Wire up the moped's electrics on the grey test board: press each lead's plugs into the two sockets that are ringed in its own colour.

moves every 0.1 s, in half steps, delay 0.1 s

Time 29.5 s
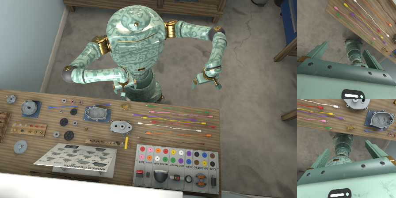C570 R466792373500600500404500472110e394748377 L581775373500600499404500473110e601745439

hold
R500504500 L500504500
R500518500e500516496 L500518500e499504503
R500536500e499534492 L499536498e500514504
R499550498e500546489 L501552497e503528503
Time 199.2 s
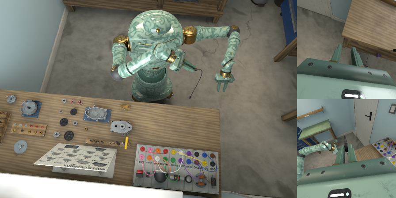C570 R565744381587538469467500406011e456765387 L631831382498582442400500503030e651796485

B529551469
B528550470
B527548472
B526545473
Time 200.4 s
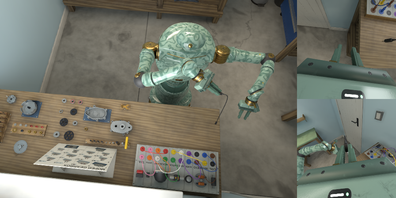C570 R594744347579538451447500415011e490765376 L659831334486582444403500524030e702796428

B508516490
B506511493
B504507496
hold
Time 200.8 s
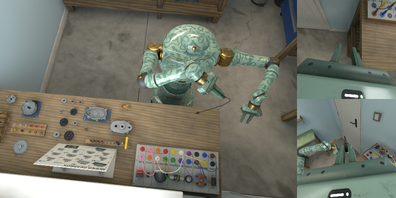C570 R597744343577538449445500416011e495765374 L661831328485582445404500527030e708796419

hold
hold
hold
hold
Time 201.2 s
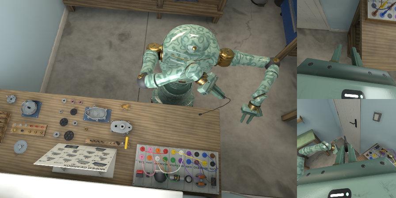C570 R597744343577538449445500416011e495765374 L661831328485582444404500527030e708796419

hold
hold
hold
hold
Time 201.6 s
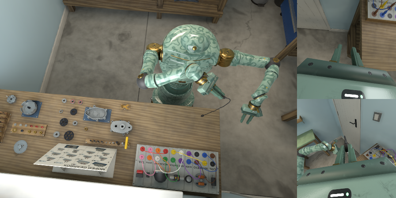C570 R597744343577538449445500416011e495765374 L661831328485582444404500527030e708796419

hold
R508530482
R516564462
R509584454501498502500
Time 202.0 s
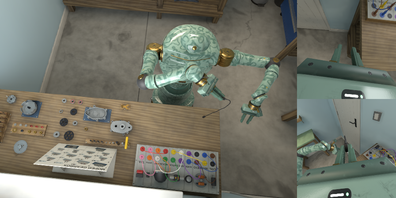C570 R599750339577538449445500416011e496769372 L661831328485582444404500527030e708796419

R493584462502498506500
R463582480503496509500
R440580494504494511500
R422576503507492514500
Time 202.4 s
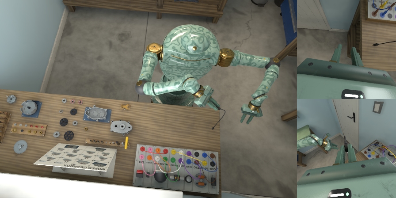C570 R592768334577543452448499415011e488781370 L661831328485582444404500527030e708796419

R415570508508492516500
R415566512508490516500
R414568515508490516500
R411570513508492516500
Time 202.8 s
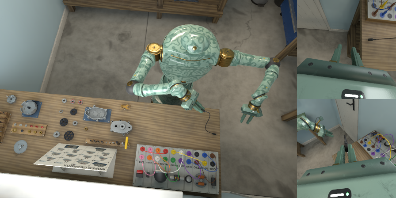C570 R577781335575552458453498412011e477787373 L661831328485582444404500527030e708796419

R411572513508492516500
R411574513508492516500
R411576513508492516500
R411578512507492514500
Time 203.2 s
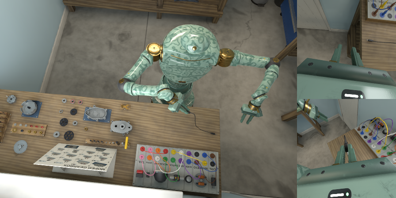C570 R556798338570563466458497409011e460797384 L661831328485582444404500527030e708796419

R411578512506490515500
R413578513506492517500
R416578514508492516500
R418580513508492516500
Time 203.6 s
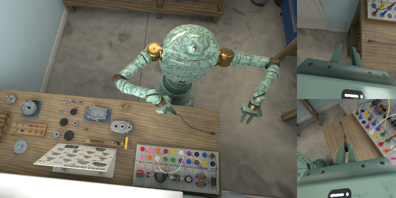C570 R540812340565570472464497407011e452803392 L661831328485582444404500527030e708796419

R419582511507492514500
R421582512506492515500
R425582511506494515500
R428582512506494515500
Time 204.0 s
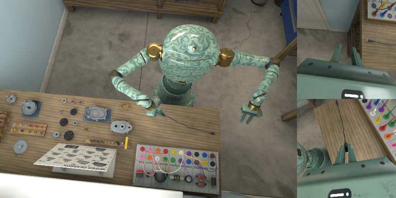C570 R522832342558579480470498405011e443809405 L661831328485582444404500527030e708796419

R429584511507494512500
R431586510507492512500
R435584509505494513500
R448572509504496511500
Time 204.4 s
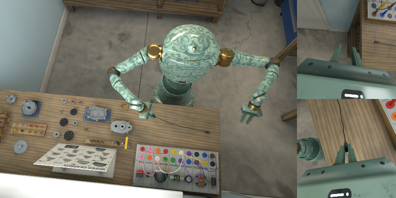C570 R509847344553583485475499403011e441812411 L661831328485582444404500527030e708796419

R460556508503496508500
R472546506502498506500
R478544504501498504500
R484544502
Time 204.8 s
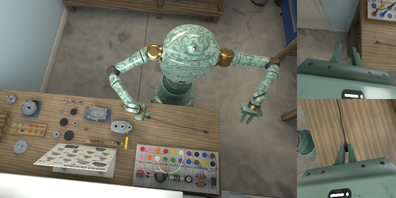C570 R502859345549586488477500403011e440814415 L661831328485582444404500527030e708796419

R488542502501500502513
R494526502
hold
hold
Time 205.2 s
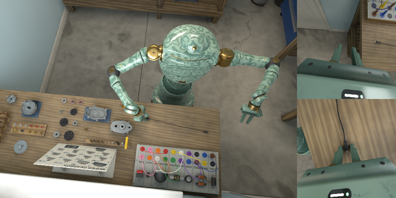C570 R500866345549587489477500403024e440817416 L661831328485582444404500527030e708796419

hold
hold
R502490499501500508506 L480504499505510492500
R504482500504500516500 L463508497510522481500
R504478500506500521500 L453510494513528478500
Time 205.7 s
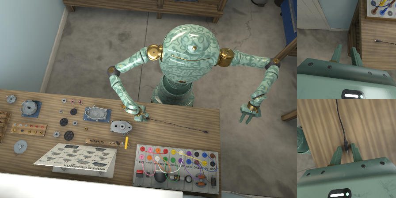C570 R500865345544589489477500403030e440816414 L658832328486585448406505534030e707795414

R504478500506500521500 L454510496513528478500
R504476500506500521500 L454510496513526478500
R504476500506500521500 L454510496511526479500
R506476500506500521500 L454510496513526478500
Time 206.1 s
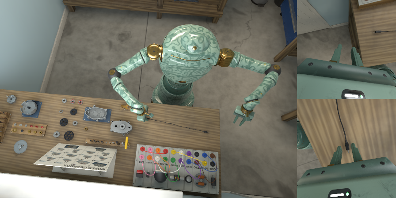C570 R501861345531595493477500403030e442814409 L649834326490590458414514550030e704793404

R506478500505500519500 L454510496513528478500
R505478502505500519500 L454510496513528478500
R505478502506500521500 L454510498511526479500
R505478502506500521500 L454510496511526479500
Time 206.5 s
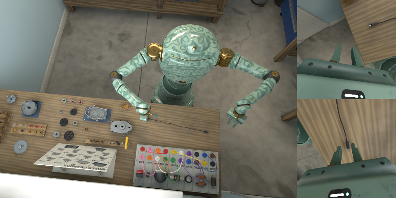C570 R502856345517599496477500403030e445811402 L640837325498595468429521567030e697790391

R504480500506500521500 L456510495511526479500e451480443
R504482500506500521500 L456512495513528478500e448480445
R504482500506500521500 L456510495513528476500e444482446
R504484500506500521500 L456512497513526478500e443484450
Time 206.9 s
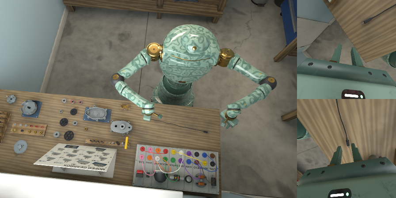C570 R503852345501600500477500403030e449806395 L630839324508597476447524582030e687786379

R504484500505500519500 L456512497511526479500e440486454
R505488502503500520500 L456512497511526479500e439492456
R505490502504500522500 L456514497511528479500
R505494502506500521500 L456516497513528478500
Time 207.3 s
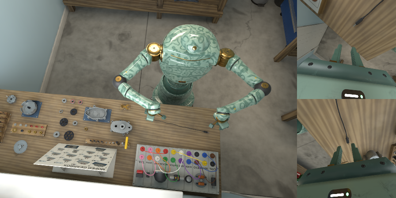C570 R504850345486599503477499403030e454800389 L621842323520596482468524592030e675783369

R504496500506500521500 L458518496513526478500
R504502500506500521500 L461518497511526479500
R504506500506500521500 L461520497511528479500
R504508500505500519500 L463522497511528479500
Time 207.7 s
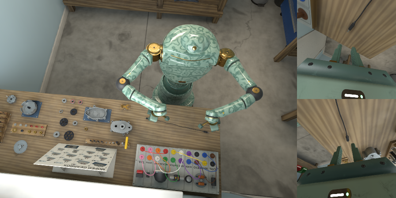C570 R505850345469595507477500403030e462795382 L611846322533593486493517598030e657784360

R503512503505498519500 L463522497511526479500
R503516501506500521500 L463524497511526479500
R505518502504500522500 L463524499513526478500
R505516502505500519500 L465524498511526479500
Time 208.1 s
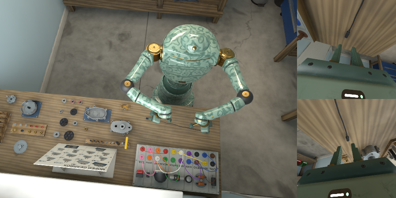C570 R505853345457589511477500403030e467793378 L604851321544589487512509599030e647786357

R503514501504500518500 L470520498510524481500
R503510501502500512500 L478512499506516487500
L491506499
L498502501499502498500
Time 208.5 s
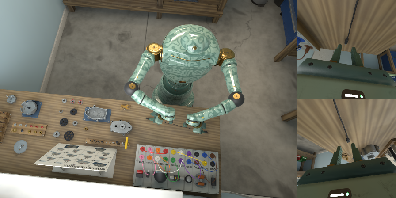C570 R506856345447584512477500403030e474792374 L599855320553584486526500597030e634789355

R500500500500500500500
R500500500
hold
R498500501501502502496 L502502499499500498496
